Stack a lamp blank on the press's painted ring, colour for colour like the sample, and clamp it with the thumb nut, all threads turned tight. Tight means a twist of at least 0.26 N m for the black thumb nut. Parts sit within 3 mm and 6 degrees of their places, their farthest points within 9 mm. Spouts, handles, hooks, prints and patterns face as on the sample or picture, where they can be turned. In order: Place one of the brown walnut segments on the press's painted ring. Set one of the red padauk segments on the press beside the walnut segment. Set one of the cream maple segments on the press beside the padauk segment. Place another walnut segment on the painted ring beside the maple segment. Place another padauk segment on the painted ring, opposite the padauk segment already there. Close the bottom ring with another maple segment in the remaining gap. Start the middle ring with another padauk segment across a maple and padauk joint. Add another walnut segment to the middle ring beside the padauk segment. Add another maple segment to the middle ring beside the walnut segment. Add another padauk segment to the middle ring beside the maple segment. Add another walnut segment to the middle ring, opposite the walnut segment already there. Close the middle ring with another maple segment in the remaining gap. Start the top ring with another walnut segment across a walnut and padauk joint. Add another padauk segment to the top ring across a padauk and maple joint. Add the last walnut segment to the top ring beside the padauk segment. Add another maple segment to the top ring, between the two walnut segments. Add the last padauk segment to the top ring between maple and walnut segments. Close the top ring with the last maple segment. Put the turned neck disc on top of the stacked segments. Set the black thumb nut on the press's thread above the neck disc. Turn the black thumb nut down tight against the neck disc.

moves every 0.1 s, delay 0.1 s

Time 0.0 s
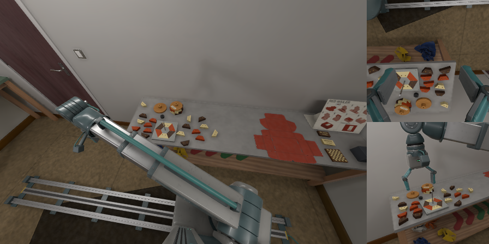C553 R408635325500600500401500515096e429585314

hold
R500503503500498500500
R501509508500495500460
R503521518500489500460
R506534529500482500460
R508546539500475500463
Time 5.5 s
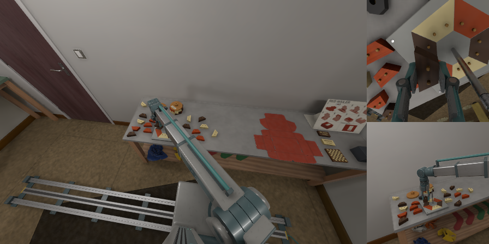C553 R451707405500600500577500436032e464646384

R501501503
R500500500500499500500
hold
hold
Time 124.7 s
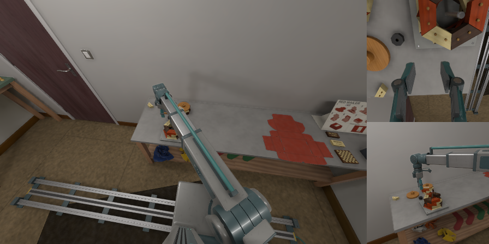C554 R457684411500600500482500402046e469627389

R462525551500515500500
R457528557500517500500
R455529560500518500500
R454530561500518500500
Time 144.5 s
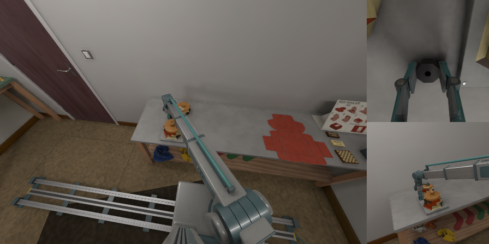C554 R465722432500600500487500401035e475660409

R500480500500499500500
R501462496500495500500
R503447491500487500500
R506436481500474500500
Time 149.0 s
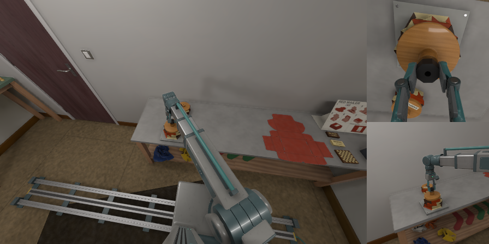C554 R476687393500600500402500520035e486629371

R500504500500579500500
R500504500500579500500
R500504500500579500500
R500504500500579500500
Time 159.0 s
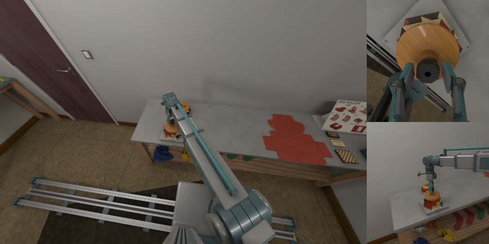C554 R476687393500600500555500583046e486630371

R500500500500428500500
R500500500500426500500
R500500500500425500500
R500500500500425500500
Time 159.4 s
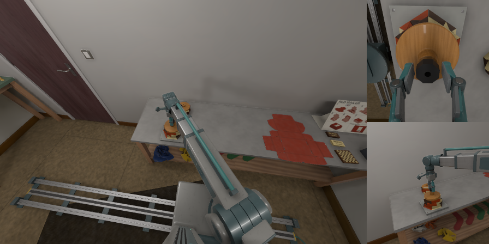C554 R476687393500600500488500599046e486630370

R500500500500425500500
R500500500500426500500
R500500500500426500500
R500500500500426500500
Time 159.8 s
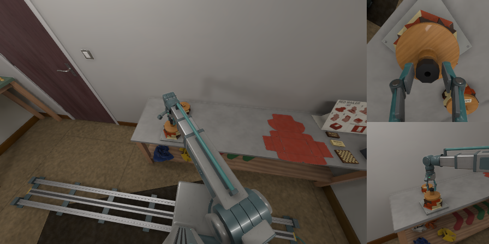C554 R476687393500600500419500558046e486630370

R500500500500425500500
R500500500500425499500
R500500500500425499500
R500500500500426499500
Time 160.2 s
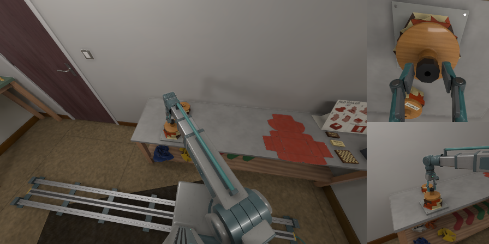C554 R476687393500600500402500479046e486630370

R500500500500426500500
R500500500500426500500
R500500500500425500500
R500500500500425500500
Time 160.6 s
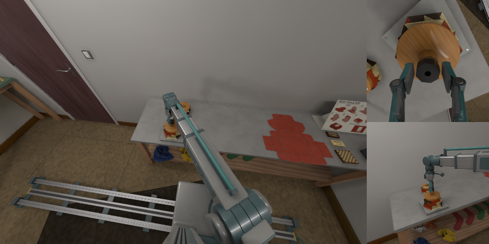C554 R476687393500600500449500414046e486630370

R500500500500425500500
R500500500500426500500
R500500500500426500500
R500500500500425500500
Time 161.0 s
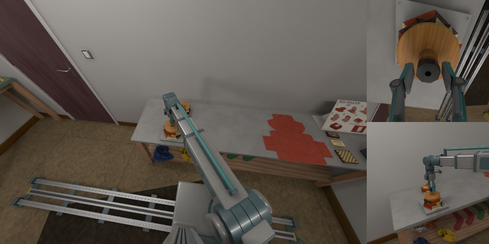C554 R476687393500600500529500404046e486630370

R500501500500425500500
R500501500500430500500
R500500500500438500500
R500500500500453500460
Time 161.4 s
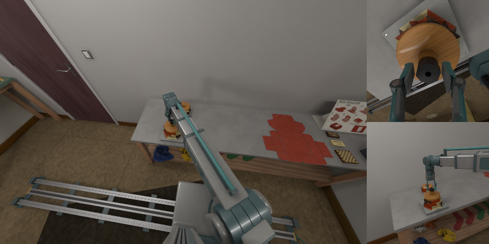C554 R476687393500600500589500455046e486630371

R500500500500471500460
R500500500500487500460
hold
R500500500500499500464
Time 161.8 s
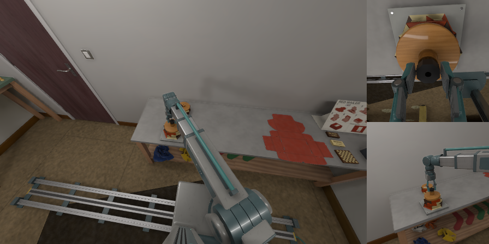C554 R476687393500600500599500486035e486630371

R500500500
hold
hold
R500500500500508500500
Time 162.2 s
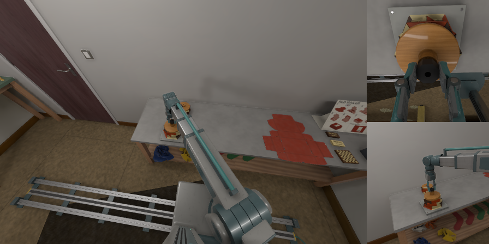C554 R476687393500600500599500487035e486630371

R500500500500523500500
R500500500500541500500
R500500500500557500500
R500500500500567500500
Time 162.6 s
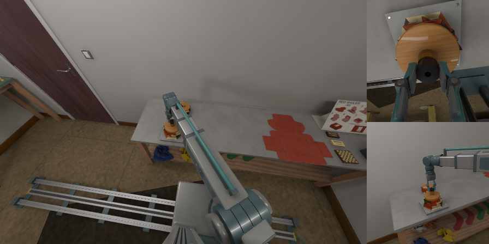C554 R476687393500600500592500461035e486630371

R500500500500572500500
R500500500500573500500
R500500500500574500500
R500500500500574500500
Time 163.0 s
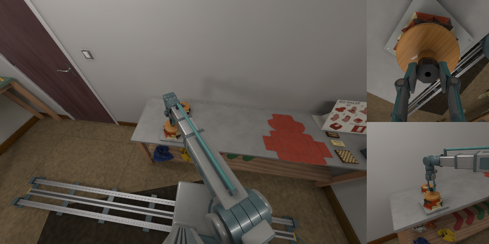C554 R476687393500600500537500407035e486630371

R500500500500575500500
R500500500500575500500
R500500500500575500500
R500500500500574500500
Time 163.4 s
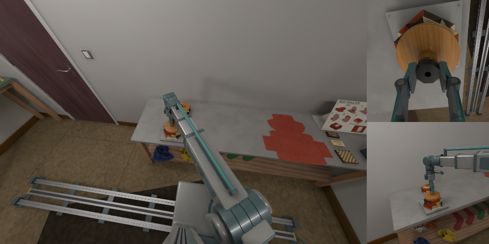C554 R476688393500600500447500415035e486630370

R500500500500574500500
R500500500500574500500
R500500500500575500500
R500500500500575500500
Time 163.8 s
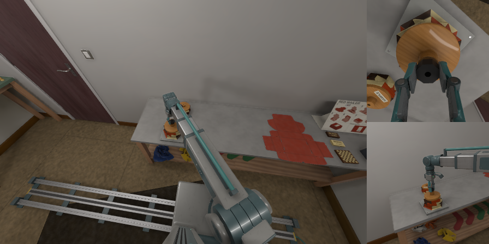C554 R476688393500600500404500471035e486630370

R500500500500575500500
R500500500500574500500
R500500500500574500500
R500500500500574500500
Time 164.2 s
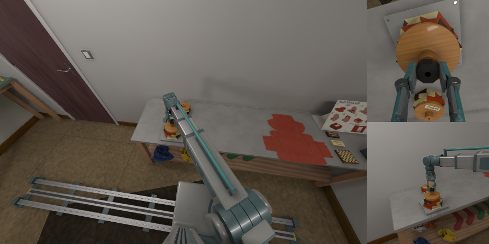C554 R476688393500600500414500551035e486630370

R500500500500575500500
R500500500500575500500
R500500500500575500500
R500500500500574500500
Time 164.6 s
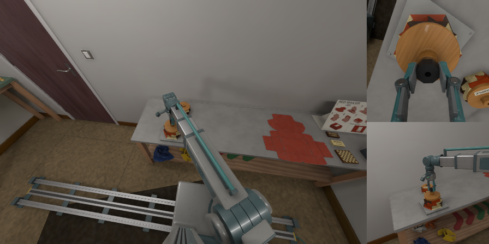C554 R476688393500600500479500598035e486630370

R500500500500574500500
R500500500500570500500
R500500500500563500500
R500500500500547500500
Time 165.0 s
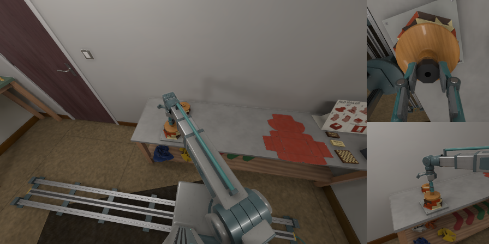C554 R476688393500600500556500583035e486630371

R500500500500529500500
hold
hold
hold
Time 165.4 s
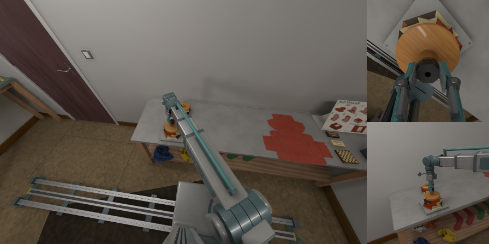C554 R476688393500600500580500560035e486630371

hold
R500500500500500500511
hold
hold
hold
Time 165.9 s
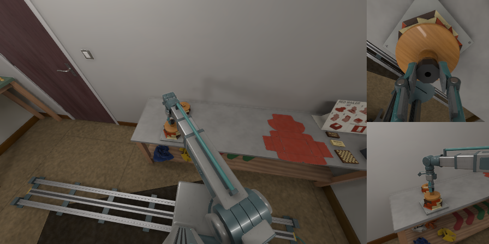C554 R476688393500600500580500560040e486630371

hold
hold
R500500500500497500500
R500500500500485500500
R500500500500469500500
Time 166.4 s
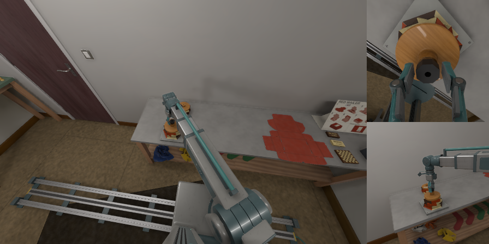C554 R476688393500600500579500561046e486630371

R500500500500451500500
R500500500500438500500
R500500500500430500500
R500500500500427500500
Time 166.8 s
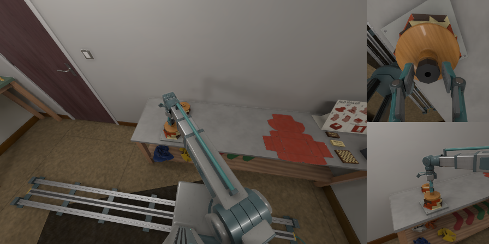C554 R476688393500600500538500593046e486630370

R500500500500426500500
R500500500500425500500
R500500500500425500500
R500500500499425500500
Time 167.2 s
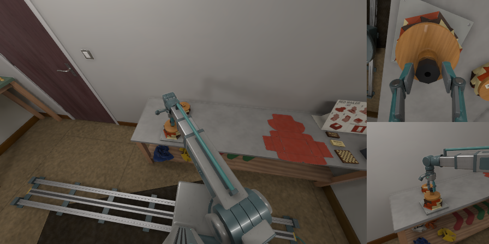C554 R476688393500600500458500591046e486630370

R500500500499426500500
R500500500500426500500
R500500500500426500500
R500500500500425500500
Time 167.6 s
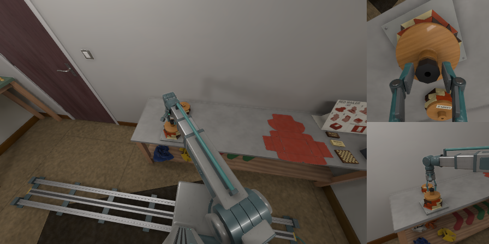C554 R476688393500600500405500530046e486630370

R500500500500425500500
R500500500500425500500
R500500500500425500500
R500500500500426500500
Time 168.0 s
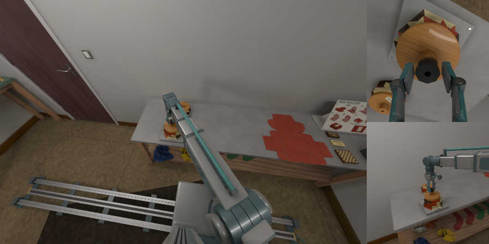C554 R476688393500600500413500450046e486630370

R500500500500426500500
R500500500500426500500
R500500500500425500500
R500500500500425500500
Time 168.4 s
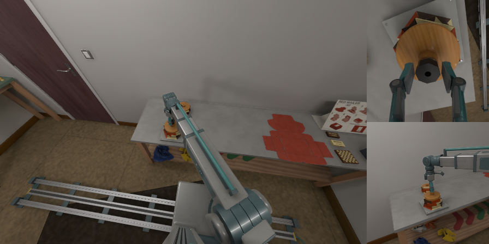C554 R476688393500600500478500402046e486630371

R500500500500425500500
R500500500500425500500
R500500500500426500500
R500500500500427500500
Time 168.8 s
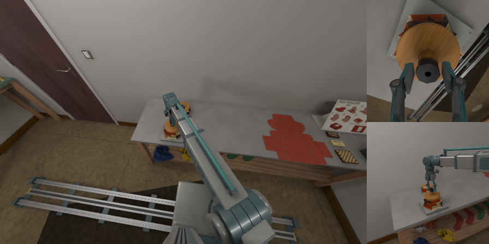C554 R476688393500600500558500418046e486630371

R500500500500434500500
R500500500500444500460
R500500500500462500460
R500500500500480500460
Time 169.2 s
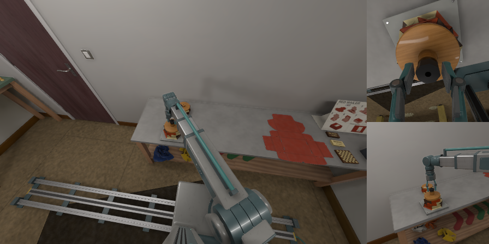C554 R476688393500600500597500476045e486630371

R500500500500492500460
R500500500500498500490
R500500500500500500490
R500500500500503500490
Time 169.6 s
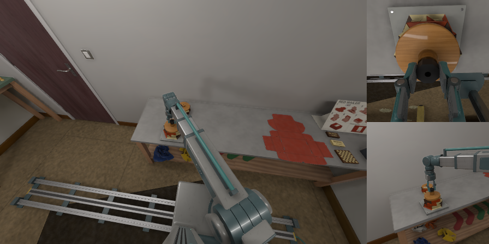C554 R476688393500600500599500487035e486630371

R500500500500515500500
R500500500500531500500
R500500500500549500500
R500500500500562500500
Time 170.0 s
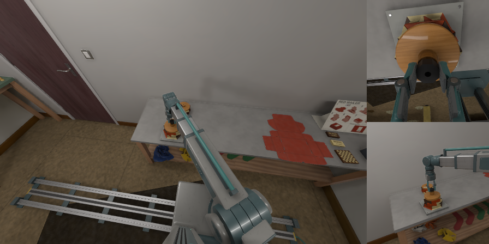C554 R476688393500600500595500468035e486630371

R500500500500570500500
R500500500501573500500
R500500500501574500500
R500500500500574500500
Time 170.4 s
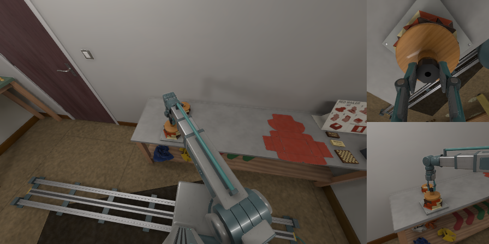C554 R476688393500600500547500412035e486630371

R500500500500575500500
R500500500500575500500
R500500500500575500500
R500500500500575500500
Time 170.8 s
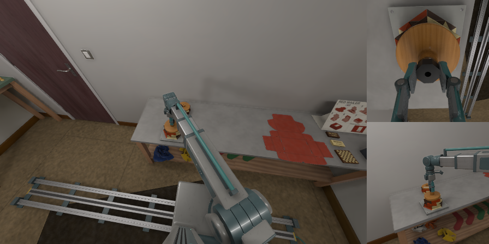C554 R476688393500600500457500410035e486630371

R500500500500574500500
R500500500500574499500
R500500500500574499500
R500500500500575500500
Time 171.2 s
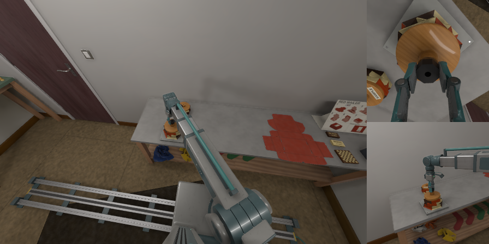C554 R476688393500600500408500460035e486630370

R500500500500575499500
R500500500500575500500
R500500500500575500500
R500500500499574500500
